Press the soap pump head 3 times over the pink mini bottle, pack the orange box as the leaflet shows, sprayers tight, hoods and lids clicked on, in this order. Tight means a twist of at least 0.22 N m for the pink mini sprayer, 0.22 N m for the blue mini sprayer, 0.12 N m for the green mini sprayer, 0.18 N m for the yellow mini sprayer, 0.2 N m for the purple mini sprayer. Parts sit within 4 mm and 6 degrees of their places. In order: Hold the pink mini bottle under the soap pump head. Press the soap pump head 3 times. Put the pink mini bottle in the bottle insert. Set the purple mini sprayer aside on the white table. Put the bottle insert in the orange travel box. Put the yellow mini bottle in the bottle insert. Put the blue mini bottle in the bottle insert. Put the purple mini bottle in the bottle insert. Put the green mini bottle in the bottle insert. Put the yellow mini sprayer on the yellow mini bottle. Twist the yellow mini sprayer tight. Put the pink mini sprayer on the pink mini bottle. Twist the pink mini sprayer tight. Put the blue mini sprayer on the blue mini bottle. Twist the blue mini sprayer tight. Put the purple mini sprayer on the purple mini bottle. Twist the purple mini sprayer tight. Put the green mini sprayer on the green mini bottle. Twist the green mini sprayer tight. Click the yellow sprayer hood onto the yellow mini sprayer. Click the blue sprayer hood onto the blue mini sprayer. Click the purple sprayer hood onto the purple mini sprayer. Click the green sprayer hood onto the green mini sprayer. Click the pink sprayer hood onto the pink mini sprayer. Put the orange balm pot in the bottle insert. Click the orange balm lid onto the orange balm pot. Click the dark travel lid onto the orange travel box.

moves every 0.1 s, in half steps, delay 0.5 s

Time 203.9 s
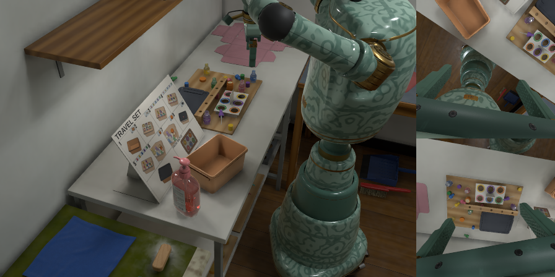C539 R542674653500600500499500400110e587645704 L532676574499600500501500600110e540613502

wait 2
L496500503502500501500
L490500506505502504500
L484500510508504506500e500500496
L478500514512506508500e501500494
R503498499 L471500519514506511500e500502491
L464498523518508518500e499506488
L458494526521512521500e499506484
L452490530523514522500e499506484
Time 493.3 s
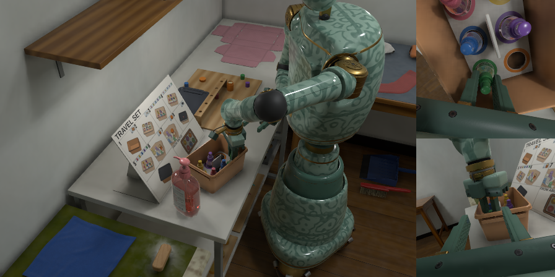C539 R536750570439500420420500561055e586751684 L516768549499600500490499600023e539672494

hold
L504506497
L504498497499498497500
L504484497499488497500
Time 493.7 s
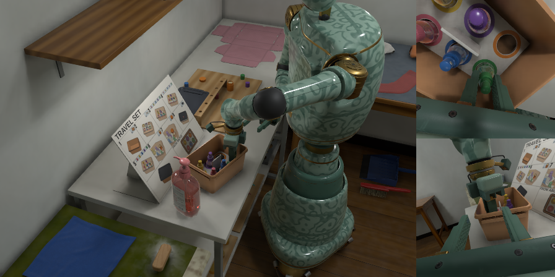C539 R536749570439500420420500561055e587751684 L516768549499600500528500596023e539671495

L503468499498474499500
L500456500500452500500
R500500500 L500454500500434500500
R495500493 L500452500498424499500
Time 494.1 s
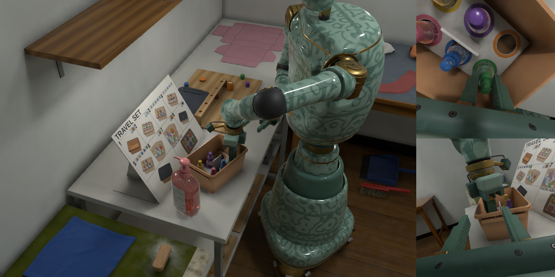C539 R536750570439500420420500561055e587751684 L516768549499600501528500596023e539670495

R489500486 L502452501498422499500
R481500475 L500452500500422500500
R471500464 L500454500500424500500
R463500453 L500454500498424499500
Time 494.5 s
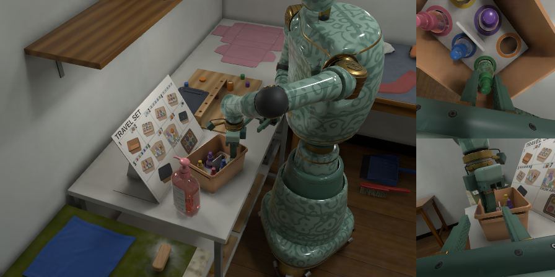C539 R536749569439500420420500561055e586751684 L517762549500600500507500600023e541668493

R458500449 L500454500498426499500
R460500449 L500462500500438500500
R461500452500500500500 L500474500500448500500
R466500457 L500486500497436501500
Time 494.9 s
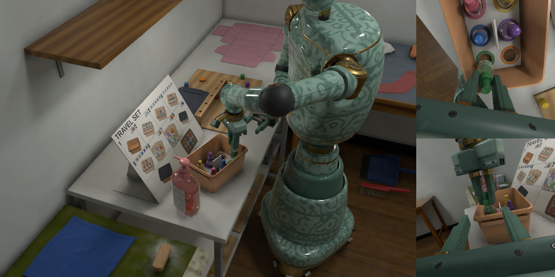C539 R532749565439500420420500561055e582752678 L517750549500600501445499583023e544664489

R468500460 L500496500497414501500
R475502465 L502500501500404500500e502508496
R480500472 L500500500500402500500
R488500483 L500500500499402502500
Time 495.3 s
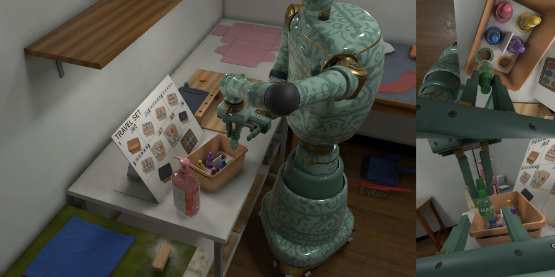C539 R523749554439500420420500561055e574754667 L517742549500600501411500546023e546661487

R492502489 L502500501497400501500
L502500501497400501500
L500500500499402502500
L500500500499402502500
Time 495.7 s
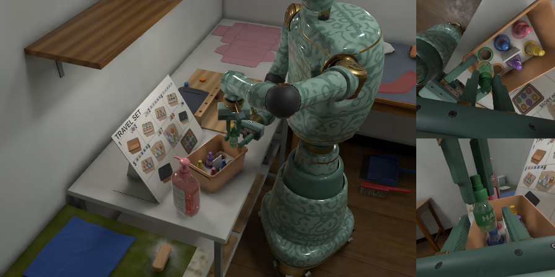C539 R517749546439500420420500561055e570753660 L517741549500600500400500492023e547663486

L502500501500400500500
L500498500500400500500
L500500500498408499500
L500500500498444499500
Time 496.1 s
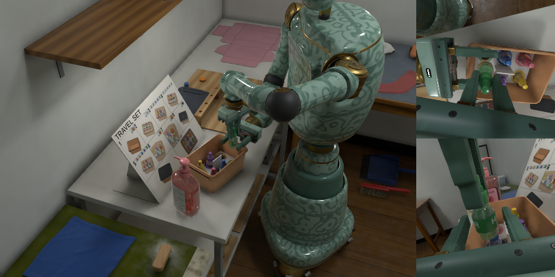C539 R515750544439500420420500561055e569753657 L517741549500600500440500420023e547667485

R500498500500500500460
R500498500500500500460 L502500501500496500500
R502498501500500500460
R502500501500500500490
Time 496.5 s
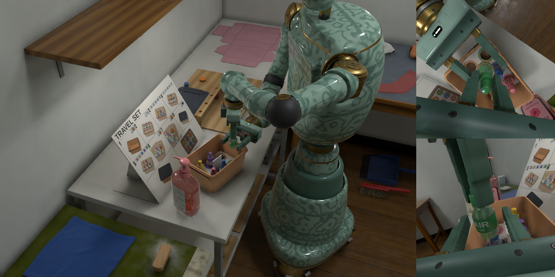C539 R515750544439500420420500561055e569753657 L517741549500600500502500400023e547671484

R500500500500500500490
R500500500500500500490
hold
hold
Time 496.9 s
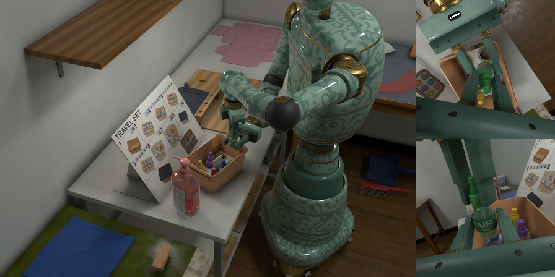C539 R515750544439500420420500561031e569753657 L517741549500600500527500404023e547672484

hold
hold
L500498500502542501500
L500498500502582501500
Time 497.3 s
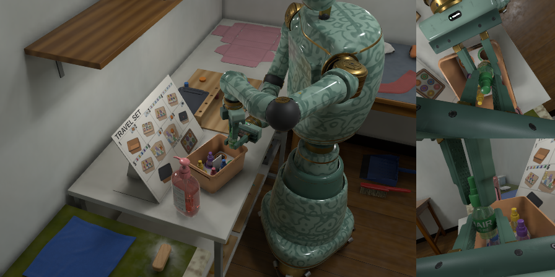C539 R515750544439500420420500561031e569753657 L517741549500600500527500404023e547672484

L502498501502596501500e496476507
L502498501502598501500
L502498501503598499500
L502496501503596499500
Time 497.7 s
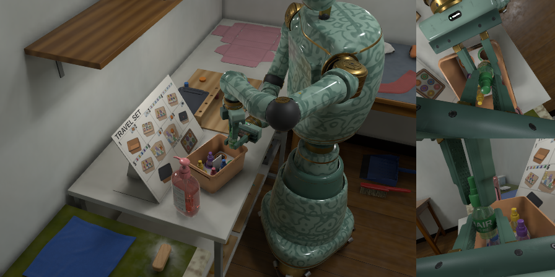C539 R515750544439500420420500561031e569753657 L517741549500600500527500404023e547672484

L501498503503598499500
L501498503501598498500
L501498503503598499500
L504498502503598499500
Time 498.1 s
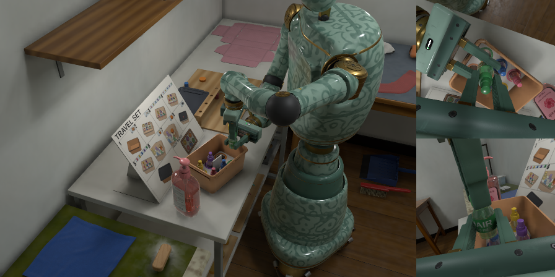C539 R515750544439500420420500561031e568753658 L517741548500600500453500412023e547667485

L504498502501596498500
L504498502502596496500
L504498502502598496500
L504498502502598496500
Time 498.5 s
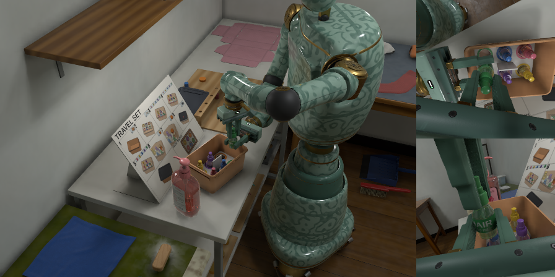C539 R515750544439500420420500561031e568753658 L516741548499600499409499458023e546664486

L504498502502598496500e497480510
R498500499 L504498502501600498500
L504498500501600498500
L504498500501600498500
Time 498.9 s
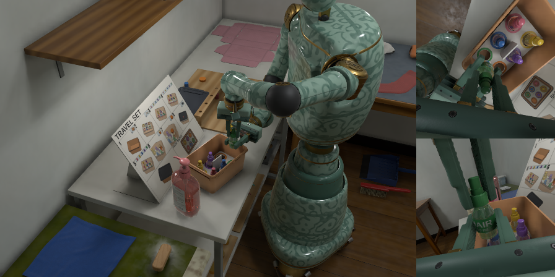C539 R515750544440500420420500560031e568753658 L516741548499600500405499530023e547661487

L503498499500602500500
L502498501500596500500
L502498501501560498500
L500498500500524500500
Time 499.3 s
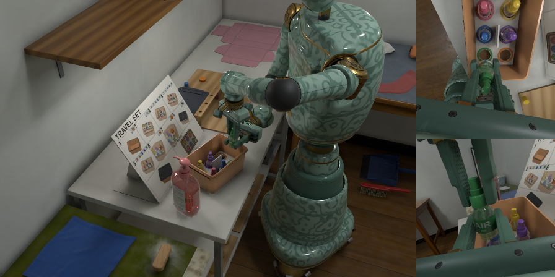C539 R515749544439500421421500561030e569753657 L516741549499600501449499586023e546658488

hold
hold
R503500499498496499519
hold
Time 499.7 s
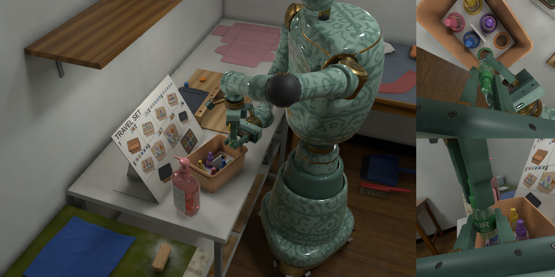C539 R515749544438500422422499562029e569753657 L517741549500600500518500598023e546656490

R503500499500496500500
hold
R502498501
R507498508
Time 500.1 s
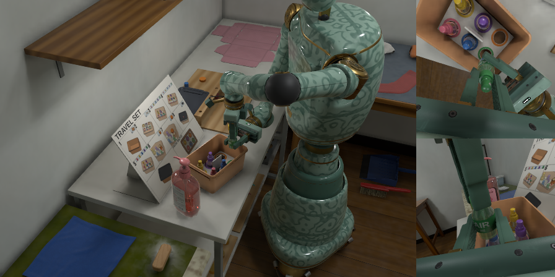C539 R515749544438500422422500562029e569753657 L517741549500600500527500596023e546655490

R512498517
R521500530
R531500542
R539500552
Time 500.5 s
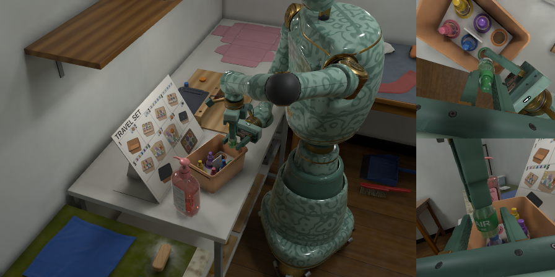C539 R515750544439500421421500561048e569753657 L517741549500600500528500596023e546655490

R542500556501500498500
R535504557503500488500 L502504501500498500500
R522508555508502479500 L502512501500494500500
R507514550514504467500 L500524500500490500500
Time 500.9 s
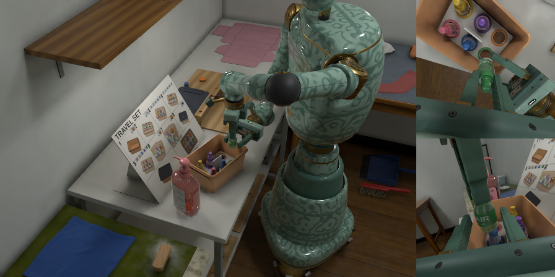C539 R518750549439500420420500561048e572754664 L517741549500600500528500596023e546655490

R495518547517506457500 L500534500500484500500
R490522544519506451500 L499542502500480500500
R487524545523508449497 L501546503500480500500
R486524547525512448500 L502544501500480500500
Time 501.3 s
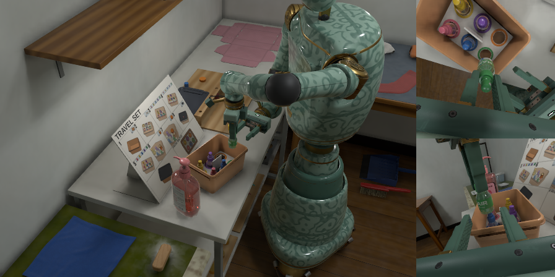C539 R526750561439506421421504561048e575752677 L517741549500600500527500596023e546656490

R488524548525514448500 L502538501499484502500
R490522548526516451500 L500526500499488502500
R490520548527520453496e484506470 L500516500502492501500
R490520548527522453500e483508461
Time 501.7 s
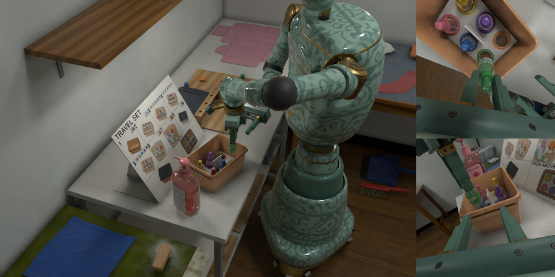C539 R526754570441530425426519565048e570749682 L517748549501600500517500599023e544660491

R489520550529524454500e478506458
R486520551533526456500
R488518552534526458497
R490518553535528459500 L502500501
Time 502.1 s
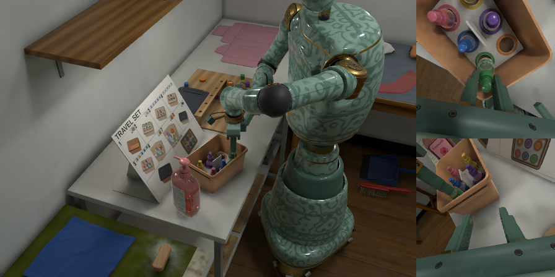C539 R523760582454567441446532578043e563748680 L517757549500600500504500600023e542666491

R489516550534528463500e436470485
R489512546531526468500e412446511
R491508540529524472495e406432523
R494506530523518480500e430440517
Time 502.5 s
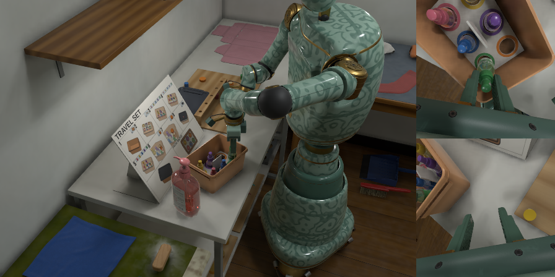C539 R521764592470587461469529590043e559748674 L517758549500600501503499600023e542667491

R495502520515512487500e458460509
R497500510e480480504
hold
hold
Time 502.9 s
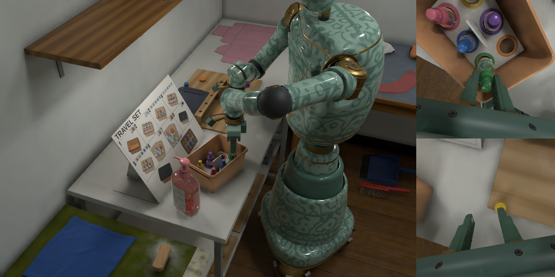C539 R519768604492599490496509599035e542738674 L517758549500600501503499600023e542667491

R503504499 L502502501
R504510500 L503506499
R504518500 L504514497501500498500
R505526498 L504520497
